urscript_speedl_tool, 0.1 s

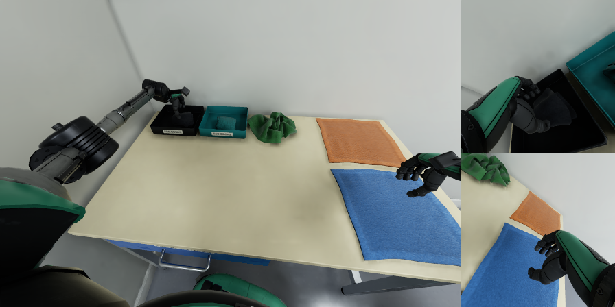R 464 399 245, 0 100 -1, 26 1 96, 41, tips 15 19 124, 21 75 126, 4 75 125, -13 75 122, -27 77 109. L -259 442 704, 0 99 15, -4 15 -99, 64, tips 15 -7 125, 21 -86 125, 4 -86 125, -12 -87 121, -27 -89 109. Base. Head 20 42. Camera 1328, -2 73 68, 100 3 0

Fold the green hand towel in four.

speedl(in_tool([0.000, 0.000, 0.000, 0.00, 0.00, 0.00]), a=5) # right
rq_move(148) # right
set_thumb([0.000, 0.000, 0.000]) # right
set_index([0.000, 0.000, 0.000]) # right
set_middle([0.000, 0.000, 0.000]) # right
set_ring([0.000, 0.000, 0.000]) # right
set_little([0.000, 0.000, 0.000]) # right
speedl(in_tool([-0.004, 0.020, -0.094, -0.11, 0.00, 0.01]), a=5) # left
rq_move(83) # left
set_thumb([0.000, 0.000, 0.000]) # left
set_index([0.000, 0.000, 0.000]) # left
set_middle([0.000, 0.000, 0.000]) # left
set_ring([0.000, 0.000, 0.000]) # left
set_little([0.000, 0.000, 0.000]) # left
set_base([0.000, 0.000, 0.00])
set_head([0.00, 0.00])
